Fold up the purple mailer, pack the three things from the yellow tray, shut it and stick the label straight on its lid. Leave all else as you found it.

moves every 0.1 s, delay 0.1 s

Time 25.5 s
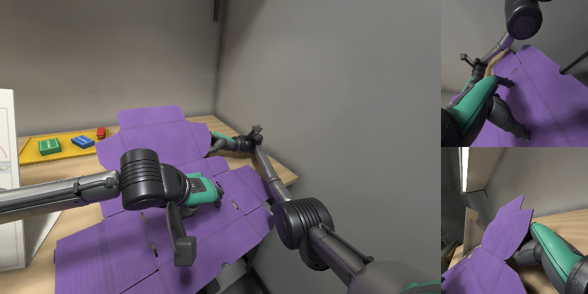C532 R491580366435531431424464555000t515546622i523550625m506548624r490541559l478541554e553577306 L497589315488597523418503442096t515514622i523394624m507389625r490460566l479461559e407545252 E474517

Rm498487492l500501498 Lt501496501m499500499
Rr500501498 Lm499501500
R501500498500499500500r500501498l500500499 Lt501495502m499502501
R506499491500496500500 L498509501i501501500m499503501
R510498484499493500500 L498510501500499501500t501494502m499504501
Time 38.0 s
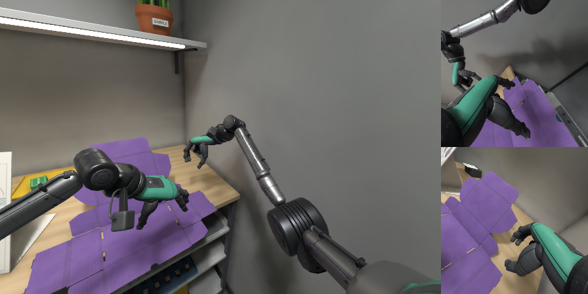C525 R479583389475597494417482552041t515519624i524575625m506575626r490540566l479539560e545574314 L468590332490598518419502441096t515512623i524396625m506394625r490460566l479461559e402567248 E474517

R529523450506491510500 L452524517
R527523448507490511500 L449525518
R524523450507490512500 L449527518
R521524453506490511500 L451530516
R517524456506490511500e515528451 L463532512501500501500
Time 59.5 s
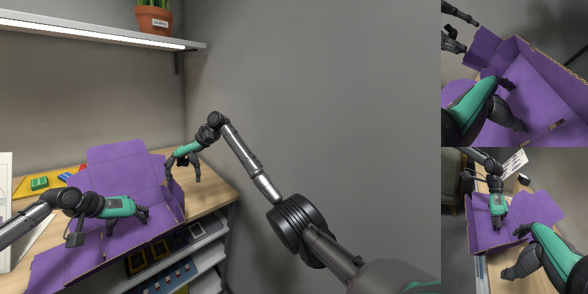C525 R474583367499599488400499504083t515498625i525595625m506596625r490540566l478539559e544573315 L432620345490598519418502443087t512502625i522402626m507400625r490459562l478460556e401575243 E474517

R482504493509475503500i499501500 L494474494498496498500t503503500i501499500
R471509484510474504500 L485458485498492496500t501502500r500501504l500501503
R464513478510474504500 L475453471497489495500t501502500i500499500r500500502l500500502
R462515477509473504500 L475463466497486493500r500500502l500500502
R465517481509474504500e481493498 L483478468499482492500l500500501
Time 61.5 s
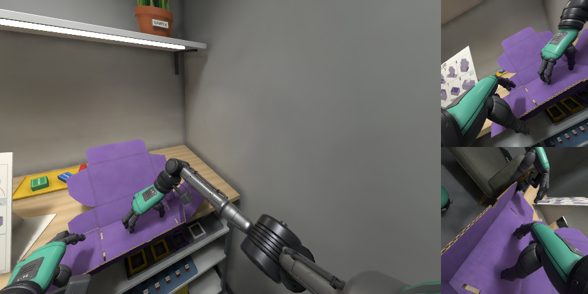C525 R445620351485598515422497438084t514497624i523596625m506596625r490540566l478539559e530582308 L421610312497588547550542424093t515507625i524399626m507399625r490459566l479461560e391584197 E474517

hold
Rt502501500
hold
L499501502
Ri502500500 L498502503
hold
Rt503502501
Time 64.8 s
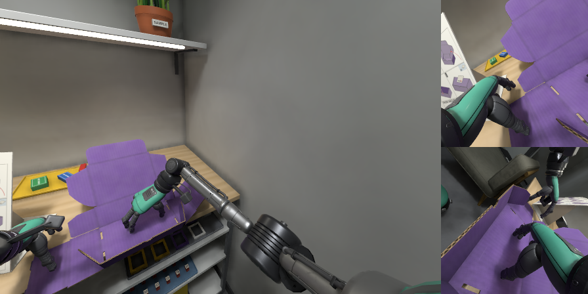C525 R445620351484598515421497438083t515498624i524596626m506596625r490540566l478539559e530582308 L394615326504598522559515421093t515507624i524399626m507399625r490459566l479461560e390582212 E474517

Rt501507501i500496500m500496500r500500497l501500497 L497502507
Rt500506501m500498500
Rt501505500i500498500r500500497
Rt501504500m500502500r500501498l500501498 L501502503501500499500t500503499i500497499m500497500
Rt501503500i501499500l500501499 L510505507503504495500t500505499i500495499m500494500
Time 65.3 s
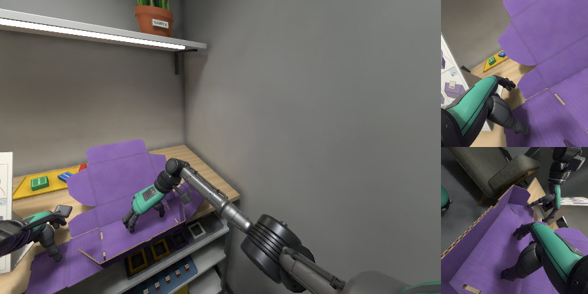C525 R445620351485598515421497438082t514497624i523596625m506593625r490540563l479539556e530582308 L392617330504598520560514421093t515508624i524399626m507399625r490459566l479461560e392583217 E474517

Rt501503501 L519508510505507491500e501503498
Rr500500501l500500501 L518505506505508490500
Rt501502501l500499502 L515500499503508492500
Rm500501500r500500502 L515495493501508494500i503505502
L515492491498508496500i503508503
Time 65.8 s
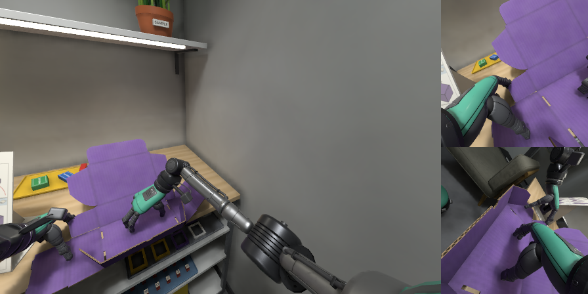C525 R445620351485598515421497438084t514496624i523595625m506594625r490541562l479540556e531582308 L399617332519595527554513417096t515512623i520388622m507393625r490459566l479461560e392583215 E474517

Ri501501500l500500501 L515490493496507500500i503509503
Rr500500501 L515488497495506504500i503506502
L518493500495502507500i503503501
L522498502496497509500
Rl501500501 L526505503496492511500i502499500
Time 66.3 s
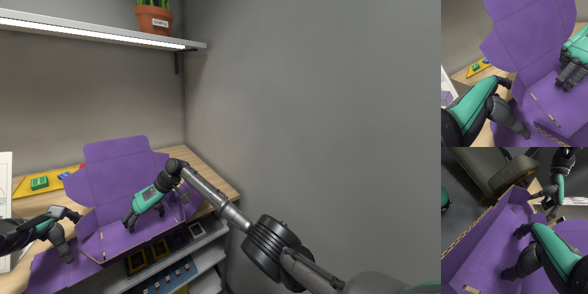C525 R445620351485598515421498438084t514497624i523596625m506595625r490541564l478539558e531582308 L407611328519596520545510411096t515512623i524398625m507393625r490459566l479461560e390581215 E474517

L529509505496489513500
L527507510496490511500i501499499
Rr500500501 L523504515497492508500
L521503518497495505500i501499499e517501530
L519502518498496504500i500500501
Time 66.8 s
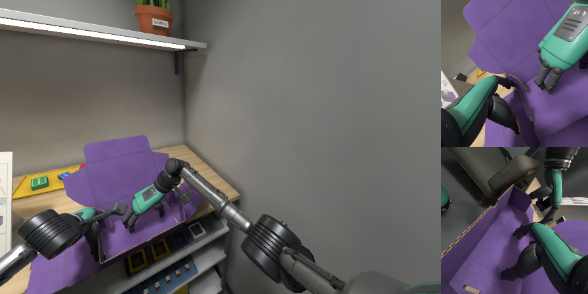C525 R445620351485598515421498438084t514497624i523596625m506595625r490541565l479539559e530582308 L420614332497599515557514419096t514513623i525397625m507393625r490459566l479461560e399586228 E474517

L513501515499496503500t504499500i500503501
L506502508499497501500t505500500
L495501496500498499500i500502500
L485501486502499498500t503501500i499502501
L477500479503500498500i499503501
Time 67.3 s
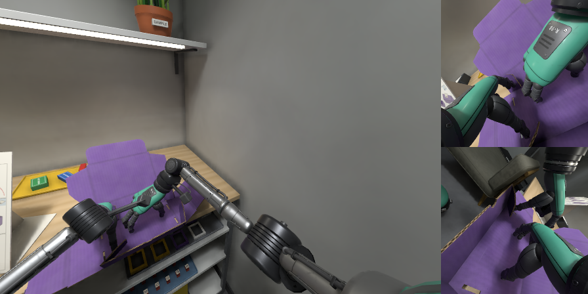C525 R445620351485598516421498438083t514497624i523596625m506595625r490541565l479539559e530582308 L425614335493599512561514422096t516511623i524399625m507393625r490459566l479461560e403586236 E474517

L475500477503500497500t501501499i499504501
L477498481504501494500t499501500i500497499
L481496487505502491500i500493498
L480491497507503483500i500492498e484490472
L478485507510505475500t499500500
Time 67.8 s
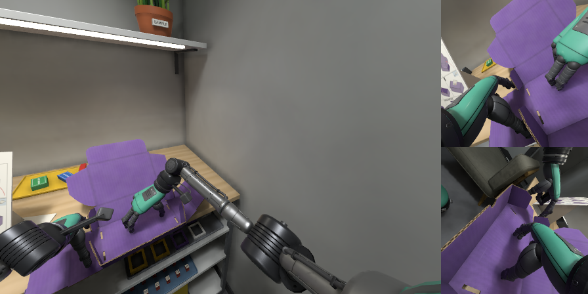C525 R445620351485598516421498438084t514497624i523596625m506595625r490541565l479539559e530582308 L414612325502598520561515422096t516512623i523399625m507393625r490459566l479461560e394586219 E474517

L478480512512506472500
L480480512513506471500
L486486508515505472500
L493492505517504473500
L500496504519504474500
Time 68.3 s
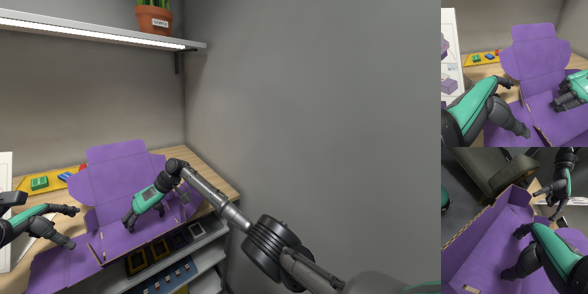C525 R445620351485598516421498438084t514497624i523596625m506595625r490541565l479539559e530582308 L406602329550578538557503418096t515512623i523394624m507393625r490459566l479461560e390582207 E474517

L503498505520503474500
L507500507520502474500
L509502508519502475500
L509503508515502480500
L508503507511501485500
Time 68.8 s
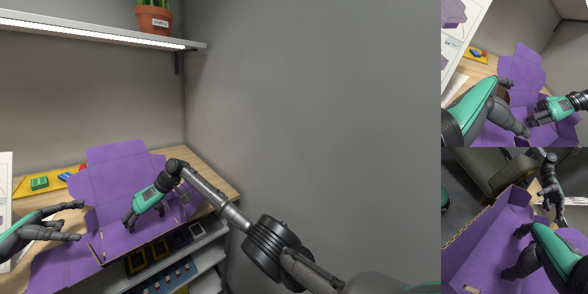C525 R445620351485598516421498438084t514497624i523596625m506595625r490541565l479539559e531582308 L409599332578529555555507417096t515512623i523394624m507393625r490459566l479461560e398594203 E474517

L505502504506501492500
L502502502
hold
L500501502500500500500
hold
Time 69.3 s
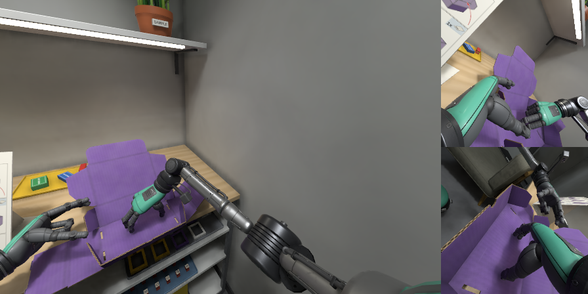C525 R445620351485598516421498438084t514497624i523596625m506595625r490541565l479539559e530582308 L412599334582513556555508417096t515512623i523394624m507393625r490459566l479461560e407601206 E474517

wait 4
Lt500502499i499493497m497492499
Lt499511495i499489495m498486496
Lt498518492i500489495m498487496
Lt498516492i500490494m499490497
Lm500494499
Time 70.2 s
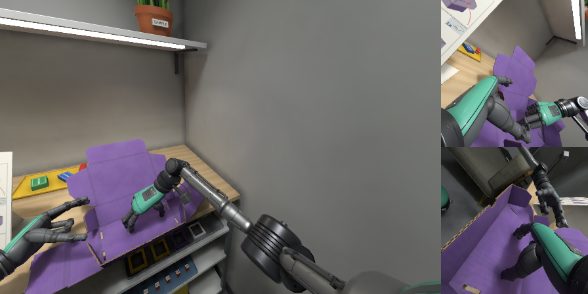C525 R445620351485598516421498438084t514497624i523596625m506595625r490541565l479539559e530582308 L412599334582513556555508417096t514521619i523384620m504381622r490459566l479461560e407601206 E474517

Lm500495500
Li501495497m500497499
hold
hold
L504506502501502498500i500498499
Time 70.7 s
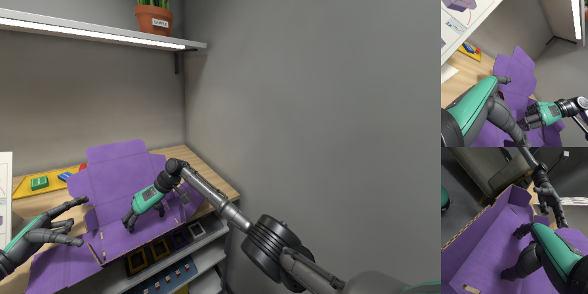C525 R445620351485598516421498438084t514497624i523596625m506595625r490541565l479539559e530582308 L412599334582513556555508417096t513530614i523379617m504374621r490459566l479461560e407601206 E474517

L508511502501504496500
L507512501501504497500
L503510499502502498500
L502509498502501500500
L503508498
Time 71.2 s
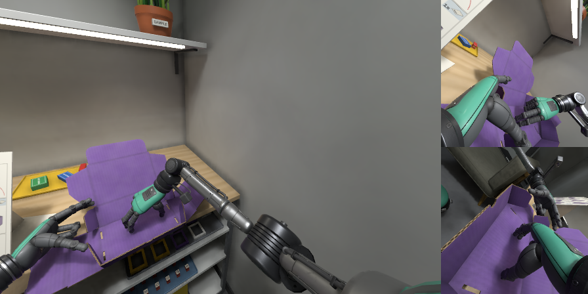C525 R445620351485598516421498438084t514497624i523596625m506595625r490541565l479539559e530582308 L415602333585508552552508415096t513530614i523377616m504374620r490459566l479461560e411604208 E474517

L503504497500502500500
L505500496499504499500
L508498495498505499500
L511499494498505499500m500500501
L511502494500505500500
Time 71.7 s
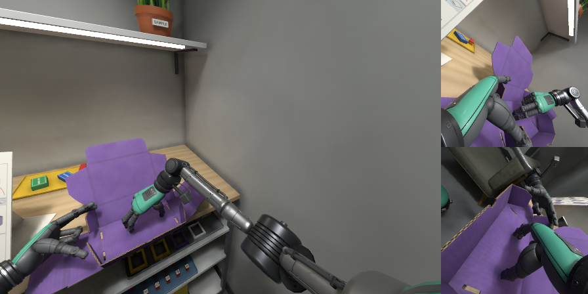C525 R445620351485598516421498438084t514497624i523596625m506595625r490541565l479539559e530582308 L418603331588507548547508412096t513530614i523377616m504373620r490459566l479461560e411605206 E474517

L511504494502505502500m500502502
L510507494503505503500m499503503
L509509495504504504500m498504503
L507510495505502504500m498505502
L506510496505500504500m497502500
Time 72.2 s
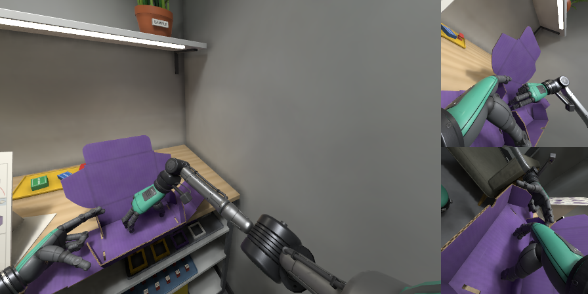C525 R445620351485598516421498438084t514497624i523596625m506595625r490541565l479539559e530582308 L424605326591509541539514409096t513530614i523377616m505373622r490459566l479461560e414606205 E474517

L506509498505497503500m496498497
L505508500504495501500m496496496
L505506502502492499500m496496496
L506504503500490498500
L506504504498490497500m496501500
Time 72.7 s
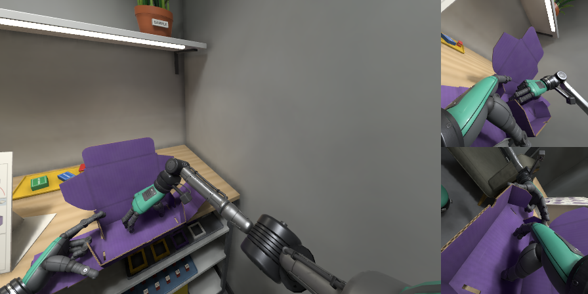C525 R445620351485598516421498438084t514497624i523596625m506595625r490541565l479539559e530582308 L427609325587510548545524414096t513530614i523377616m504371618r490459566l479461560e421610202 E474517

L505503505498490496500m495504504
L504503504499493497500m495505505
L502504503m494506505
Lm494508505
Lt501500500m494507504
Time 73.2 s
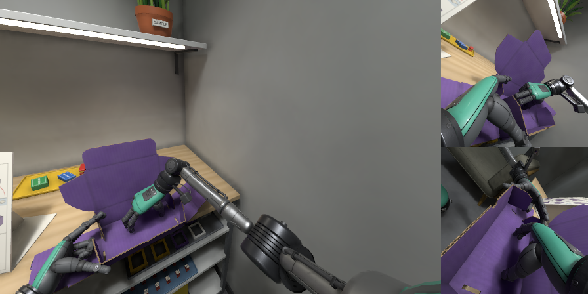C525 R445620351485598516421498438084t514497624i523596625m506595625r490541565l479539559e530582308 L429609326580508559556523421096t513531614i523377616m504373621r490459566l479461560e426612199 E474517

Lm495505501
Lm496498497
Lt501497502i500501501m495501499
Lt501494504m495500501
Lm495504503
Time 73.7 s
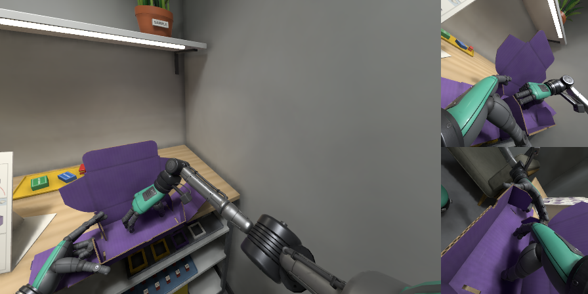C525 R445620351485598516421497438084t514497624i523596625m506595625r490541565l479539559e530582308 L429609326581508559556523420096t514532613i523377616m503377622r490459566l479461560e426612199 E474517

Lm496506504
Lm496506504
hold
Lm496504502
hold
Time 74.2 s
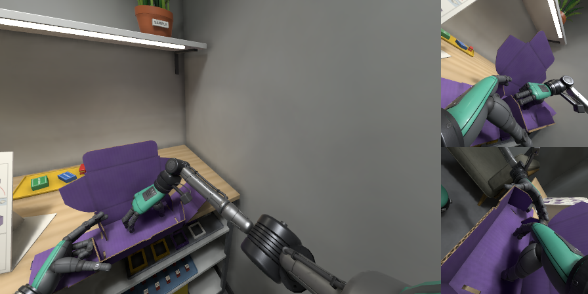C525 R445620351485598515421497438084t514497624i523595625m506595625r490541565l479539559e531582308 L429609326581507559556523420096t515527617i523378617m503378625r490459566l479461560e426612199 E474517

L502503503
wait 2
Lt501489505m500497497
Lt501488505m500494495
hold
Lm497497497
Lm495502501
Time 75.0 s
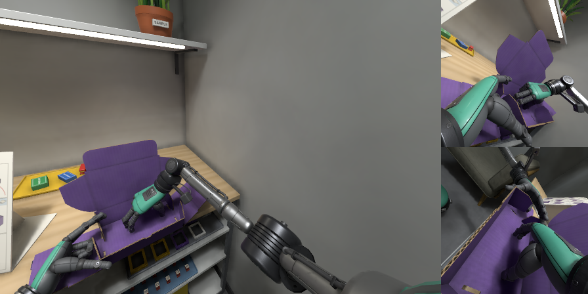C525 R445620351485598515421497438084t514496624i523595625m506595625r490541565l479539559e531582308 L429609326581507558556522420096t516521619i523378617m505373621r490459566l479461560e426612199 E474517

Lt500495502m493507504
Lt501494503m491506504
hold
hold
hold
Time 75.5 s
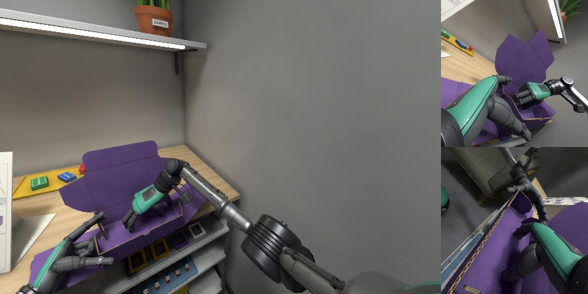C525 R445620351485598516421497438084t514497624i523596625m506595625r490541565l479539559e530582308 L429609326580507559556523421096t515514622i523378617m502376623r490459566l479461560e426612199 E474517

Lt499505498m502502501
Lt499508496m503503501
Lt499510495m504503501
Lt499508496m501504502
Lt500502499m497503501
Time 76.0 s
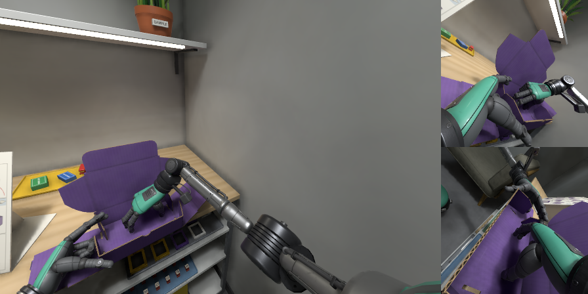C525 R445620351485598515421498438084t514497624i523596625m506595625r490541565l479539559e530582308 L429609326580507559557522421096t515523618i523378617m507377624r490459566l479461560e426612198 E474517

Lt500496502m493502501
Lt501493504m490501501
Lt501487505m490500500
Lt502484506m490500500
Lt502483506
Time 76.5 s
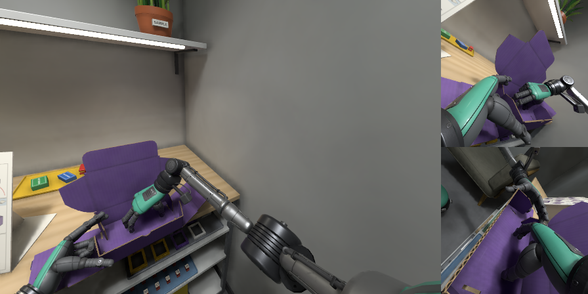C525 R445620351485598516421497438084t514497624i523596625m506595625r490541565l479539559e530582308 L429609326580507559556523421096t514517621i523378617m502377624r490459566l479461560e426612199 E474517

Lt502488504m493501500
Lm495503500
Lm497503500
hold
R500503501
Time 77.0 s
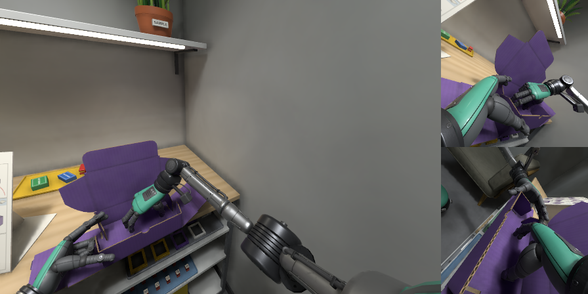C525 R445620351485598516421497438084t513497624i523596625m506595625r490541565l479539559e530582308 L429609326580507559556523421096t516507624i523378617m502377623r490459566l479461560e426612199 E474517

R500492501
R501476502498500498500
R502461504496500496500t501500499m500501500r500500501l500500501 Lm500500501
R504457505494500495500
R506456507493500495500t500499500
